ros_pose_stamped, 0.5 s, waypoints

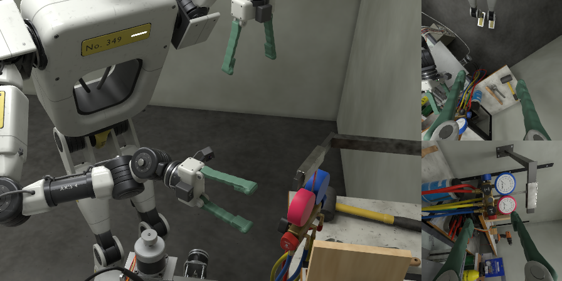R 743 -48 1224, 94 33 0, 0 2 100, 93. L 482 174 1385, 0 0 -100, 0 100 0, 124. Camera 1273 -560 1928, -64 50 -59, 61 80 2
right_pose: {position: {x: 0.7428, y: -0.0482, z: 1.2240}, orientation: {x: 0.404, y: 0.581, z: 0.572, w: 0.413}}
right_gripper: {position: 0.0930}
left_pose: {position: {x: 0.4821, y: 0.1737, z: 1.3855}, orientation: {x: 0.000, y: -1.000, z: 0.000, w: 0.000}}
left_gripper: {position: 0.1240}

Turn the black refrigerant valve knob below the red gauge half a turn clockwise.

right_pose: {position: {x: 0.7223, y: -0.0549, z: 1.2248}, orientation: {x: 0.404, y: 0.578, z: 0.576, w: 0.413}}
right_gripper: {position: 0.1240}
left_pose: {position: {x: 0.4823, y: 0.1737, z: 1.3858}, orientation: {x: 0.000, y: -1.000, z: 0.000, w: 0.000}}
